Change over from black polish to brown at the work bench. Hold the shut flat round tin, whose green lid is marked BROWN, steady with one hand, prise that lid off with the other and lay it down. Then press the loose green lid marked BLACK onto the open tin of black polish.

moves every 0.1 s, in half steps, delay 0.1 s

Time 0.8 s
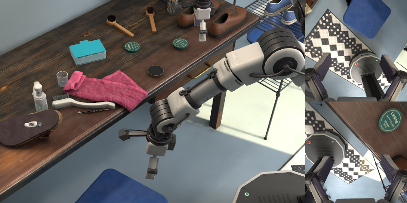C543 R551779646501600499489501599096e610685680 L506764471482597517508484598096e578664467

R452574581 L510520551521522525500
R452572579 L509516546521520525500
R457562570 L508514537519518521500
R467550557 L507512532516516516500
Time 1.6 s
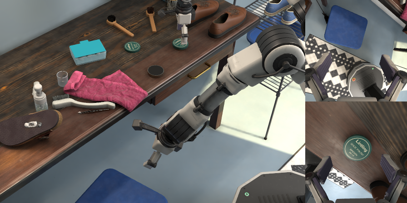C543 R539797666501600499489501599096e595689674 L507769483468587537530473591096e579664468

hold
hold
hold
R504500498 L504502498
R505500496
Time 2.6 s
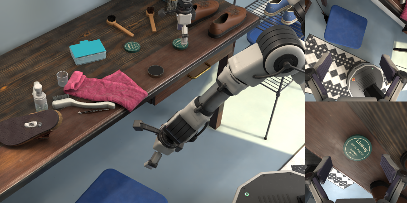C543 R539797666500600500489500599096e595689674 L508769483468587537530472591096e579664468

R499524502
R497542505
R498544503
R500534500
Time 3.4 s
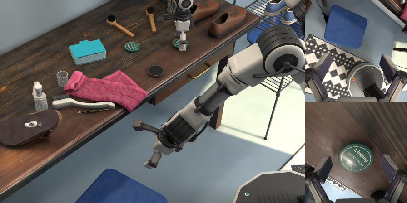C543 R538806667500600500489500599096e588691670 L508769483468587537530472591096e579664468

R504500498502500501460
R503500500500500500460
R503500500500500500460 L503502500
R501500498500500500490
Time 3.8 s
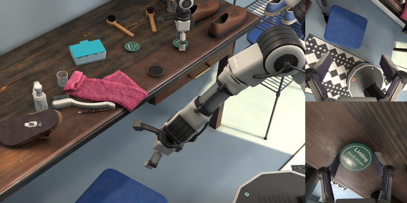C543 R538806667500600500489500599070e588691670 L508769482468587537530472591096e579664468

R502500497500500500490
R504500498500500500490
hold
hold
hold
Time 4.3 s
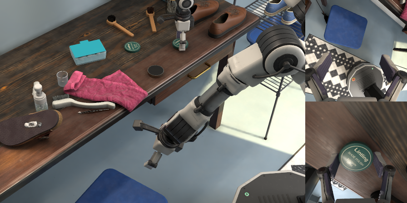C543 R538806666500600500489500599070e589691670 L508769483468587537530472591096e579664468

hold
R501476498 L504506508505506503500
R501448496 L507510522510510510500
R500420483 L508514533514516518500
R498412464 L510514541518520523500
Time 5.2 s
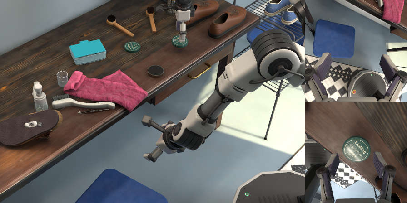C543 R535786653500600501489499599070e588676663 L510773496460572557552467578096e574671470

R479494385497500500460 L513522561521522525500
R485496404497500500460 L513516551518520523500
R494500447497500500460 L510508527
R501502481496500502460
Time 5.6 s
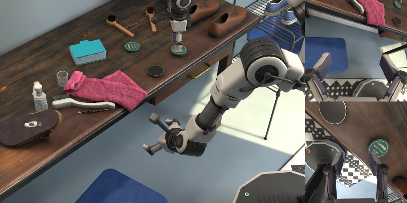C543 R531784633501600501489499599033e577668645 L511777506459558570568468566096e571677473

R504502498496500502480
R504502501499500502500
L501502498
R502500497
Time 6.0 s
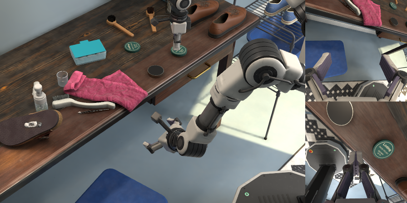C543 R531785632500600500489500599000e578669646 L511777507459558571568468566096e571677473

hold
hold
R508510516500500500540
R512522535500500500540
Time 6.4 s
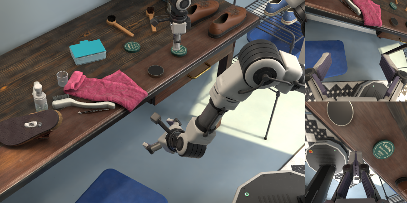C543 R531785632500600500489500599000e578668646 L511777507459558571568468566096e571677473

R515534555500500500540
R517542569500500500540
R520544573500500500540
R519540567502500501540
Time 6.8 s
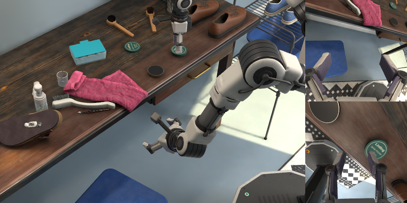C543 R533790641500600499489501599052e581675655 L511777507459558571568468566096e571677473

R517532556503500500534
R513526544
R509516526
hold
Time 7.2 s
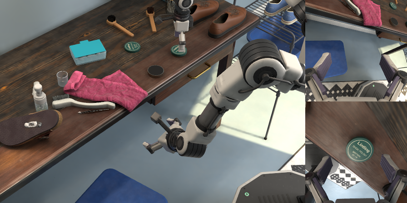C543 R536797653500600499488501599096e585683664 L511777507459558571568468566096e571677473

hold
hold
hold
R501520498
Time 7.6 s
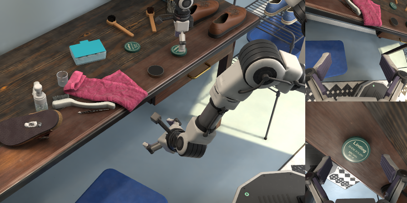C543 R536798655500600500489500599096e586684665 L511777507459558571568468566096e571677473

R501536498
R501542498
R501532498500500503500
R502518497
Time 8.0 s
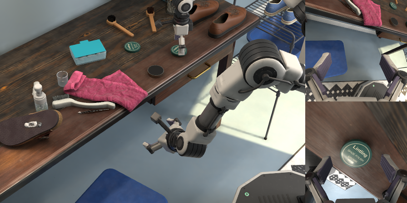C543 R536804655501600500488500599096e581687662 L511777507459558571568468566096e571677473

hold
hold
R503498500500500500460
R503500500500500500460
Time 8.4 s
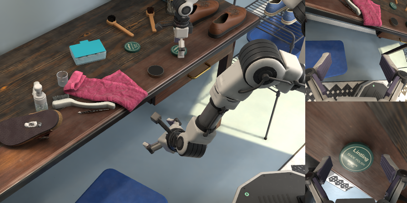C543 R536806654499600500489500599096e581687662 L511777507459558571568468566096e571677473

R503500500500500500460
R503500500500500500460
R503500500500500500490
R504500498500500500490
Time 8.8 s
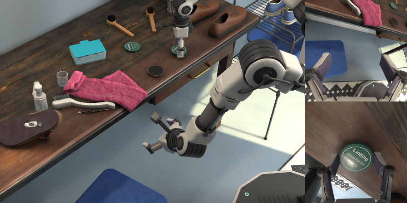C543 R536806655500600500489500599069e581687662 L511777507459558571568468566096e571677473

R502500497500500500490
hold
hold
hold
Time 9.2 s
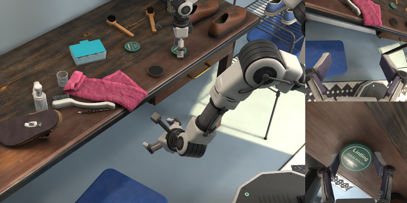C543 R535806654500600500488500599069e581687662 L511777507459558571568468566096e571677473

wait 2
R503476500 L504504505502502504500
R502450497 L504506512505506506500
R500422483 L508508520509510511500
R498412464 L510508524514514515500
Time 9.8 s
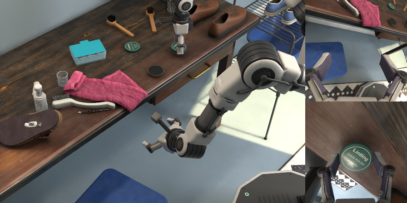C543 R535800654499600500489500599069e584685664 L511778509459555573571468563096e570678473

R490422434 L509512529514514518500
R484446408 L507514532514516518500
R479472392 L508514537513516516500
R478486386 L508516540514514515500
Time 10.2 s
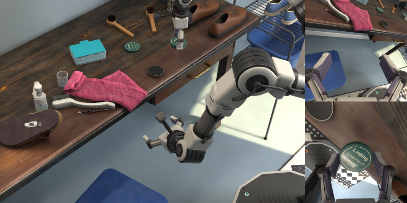C543 R533786641500600501489499599069e584674657 L513780515462544581580472553096e568685474

R477492383 L510516544516514516500
R481496386 L513516544514516518500
R479498385 L512514543514516518500
R479498385 L510514541514514518500
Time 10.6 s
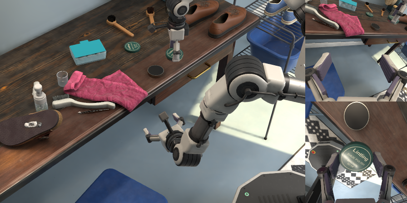C543 R528784618500600501489499599069e572665632 L514783524467532589588477542096e565693478

R477498383 L510516541516514516500
R479498385 L510516541513514516500
R477498383 L513514541513516516500
R476496385 L512512538514514518500
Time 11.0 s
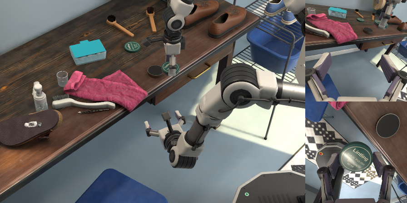C543 R524784596500600501489499599069e566663605 L515786533473520594594484531096e563703482

R477496383 L510512534516514516500
R477498383 L507512532514514518500
R477498388 L508510527513516516500
R479498395 L509510526513514516500
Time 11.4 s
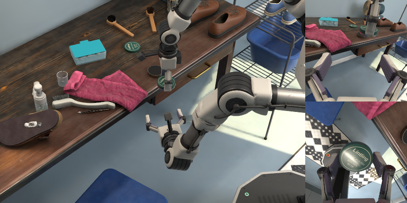C543 R519783574500600501489499599069e566665581 L516788540481508598598493519096e563712484

R484500412 L508508520511512513500
R489502433 L507506517507508510500
R493502461 L505504511505504506500
hold
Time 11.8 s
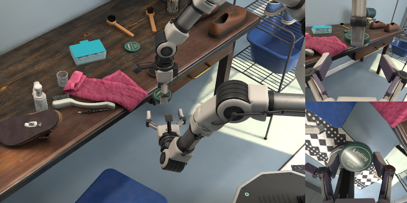C543 R516782558500600501489499599069e568669566 L517789543489501599599500511096e563720486

hold
hold
L503500500
hold
hold
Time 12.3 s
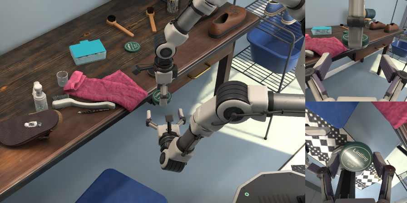C543 R516782557500600500489500599069e568669565 L517789544488500599599500512096e563721486

hold
R502500501
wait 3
L500500517
L498500538
L495500555
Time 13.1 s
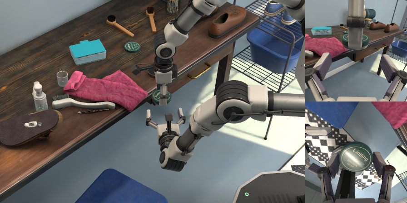C543 R515782557500600500489500599069e568669565 L517789546489500599599500511096e563721486

L496498558498500499500
L496498551
L498498540
L499500522
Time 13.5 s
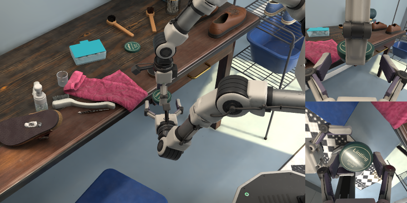C543 R515782557500600500489500599069e568669565 L516789557489501599599500511096e564723494

hold
hold
L503500500500500500460
L503500500500500500460
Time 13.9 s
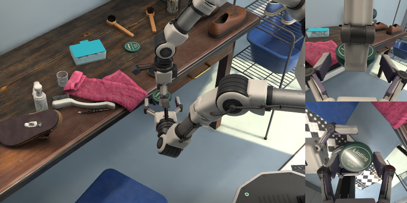C543 R515782557500600500489500599069e568669565 L515789558489500599599500511093e564723495

L503500500500500500460
L503500500500500500460
L504500501500500500490
L504500501500500500490
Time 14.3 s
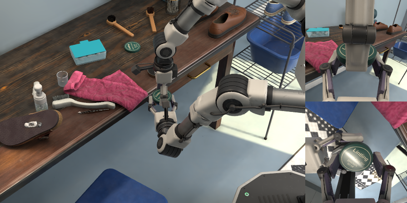C543 R516782557500600500489500599069e568669565 L515789558488501599599499512063e564723495

L503500502500500500490
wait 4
R501496498
R501490498
R501480498 L504502501
R502474497
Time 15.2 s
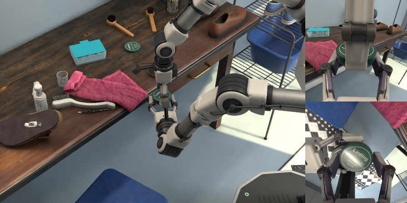C543 R516781558500600500489500599069e568669565 L515789558488501599599499512063e564723495

R502472497
R503476500
R503484500
hold
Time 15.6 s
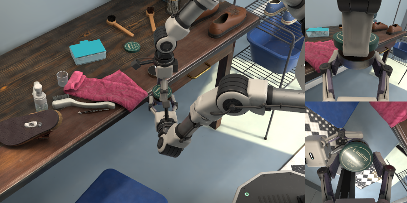C543 R516776557500600500489500599069e571665565 L516789558488501599599499512063e565723495

R503500500
hold
hold
R503502524
R502504553
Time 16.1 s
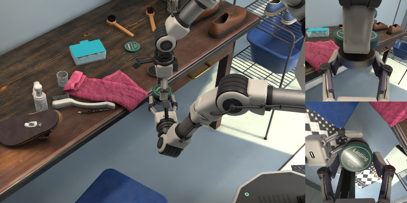C543 R516775557500600500489500599069e571665565 L515789558488501599599499512063e564723495

R503504586
R504506606
R502508614 L502500501
R503510617
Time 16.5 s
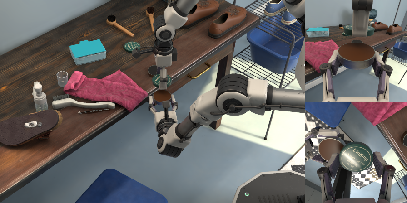C543 R515776574500600499488501599069e568663578 L515789558488501599599499512063e564723495

R503512617
R503514617
R503516617
R503518617
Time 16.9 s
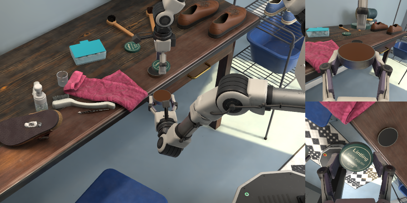C543 R515779600500600498488501599069e565664607 L515789559488501599599499512063e565723495

R503518617
R501520616
R503522617
R502524614
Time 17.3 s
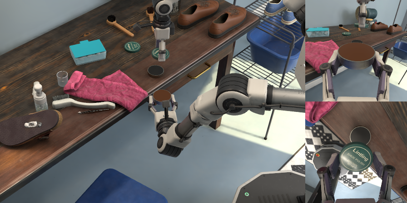C543 R515782621500600498488502599069e566668624 L515789559488501599599499512063e564723495

R503530613
R503538610
R503556600
R500570583
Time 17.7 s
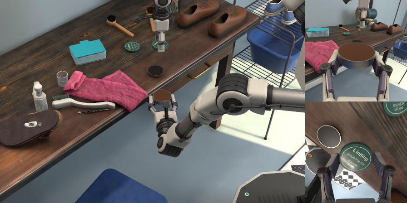C543 R515789643500600499489501599069e569676641 L515789559488501599599499512063e564723495

R500578552
R501574523
R502562504
R504542498502502501527
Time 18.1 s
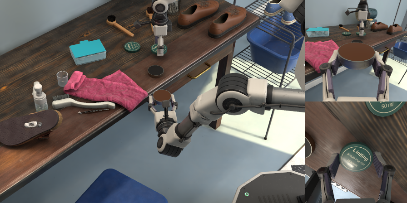C543 R514805652500600500489500599069e565691645 L515789559488501599599499512063e564723495

R504522498
hold
hold
R501500498
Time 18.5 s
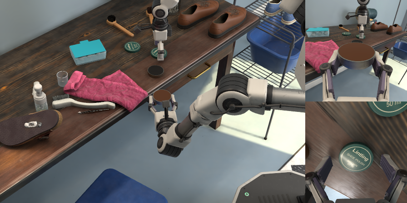C543 R515808652500600500489500599096e564693644 L515789559488501599599499512063e564723495

hold
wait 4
R504498498
hold
R504498498
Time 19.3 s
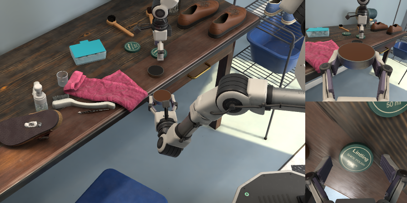C543 R514808652500600500489500599096e564693644 L515789559488501599599499512063e564723495

hold
hold
R502468497
R503434492
R504408473
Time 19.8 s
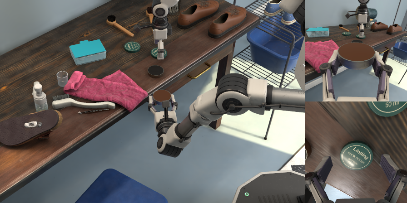C543 R514804652500600500489500599096e565691644 L515789559489501599599499511063e564723495

R505408447
R503422419
R502440396
R502460384
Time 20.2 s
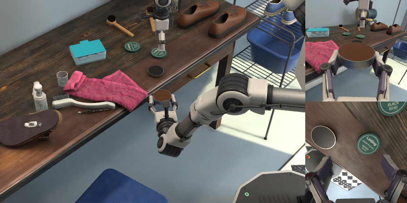C543 R515786637499600500489499599096e569675639 L515789559488501599599499512063e564723495

R501470381
R502478379
R504480377
R503482375
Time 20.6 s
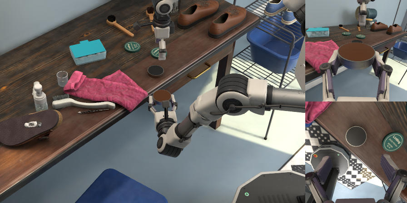C543 R515781617500600501489499599096e567668625 L515789559489501599599499511063e564723495

R503482375
R502484376
R502486376
R501488374497498500500
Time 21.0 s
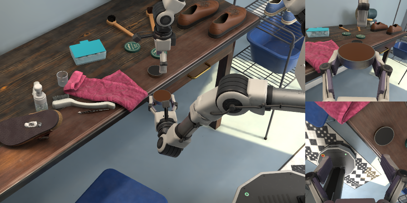C543 R515778594500600501489499599096e565663602 L515789558489501599599499511063e564723495

R501490374
R502494379
R502498386
R502500404
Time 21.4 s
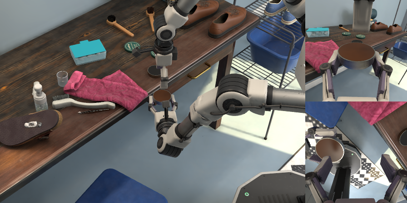C543 R516775570500600502489498599096e568662578 L515789558489501599599499511063e565723495

R500500424
R501502454
hold
hold
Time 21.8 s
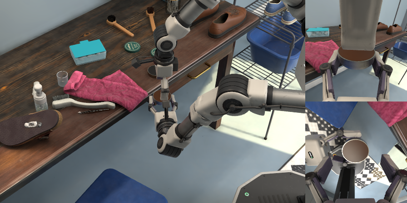C543 R516775557500600501489499599096e571665565 L515789558488501599599499512063e565723495

R503502500
hold
R503512500
R503530500
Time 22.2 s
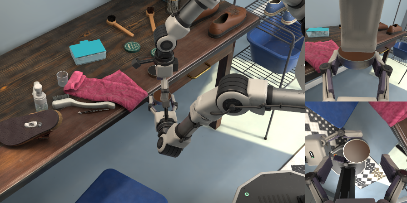C543 R516776557500600500489500599096e571665565 L515789558488501599599499512063e565723495

R503542500
R503538500
R503526500
R504512501
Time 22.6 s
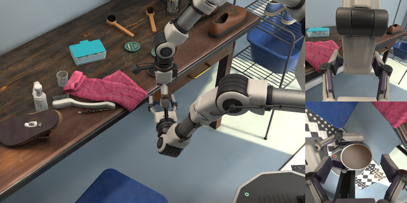C543 R516782558500600500489500599096e568669565 L515789558488501599599499512063e565723495

hold
hold
R501502498500500500460
R501502498500500500460
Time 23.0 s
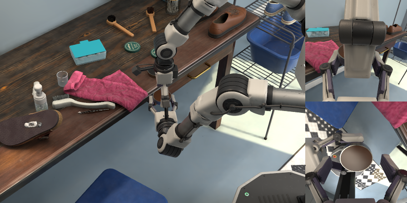C543 R516783558500600500489500599096e568670565 L515789558488501599599499512063e565723495

R503502500500500500460
R503500500499500502460
R503500500499500502460
R503502500500500500490
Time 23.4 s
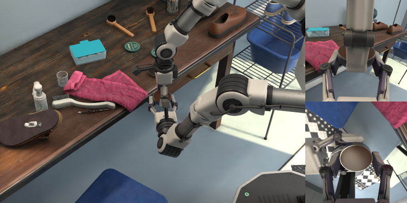C543 R516783558500600500489500599064e568670565 L515789558488501599599500512063e564723495

R503502500500500500490
R501502498500500500490
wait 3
R503502500
hold
hold
L503500500502500501533
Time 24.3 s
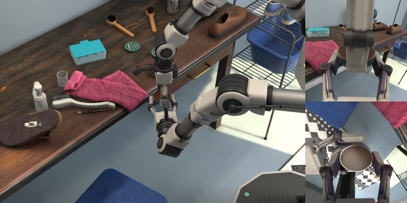C543 R516783558500600500489500599064e568670565 L515789558488501599599499512063e564723495

hold
hold
hold
hold
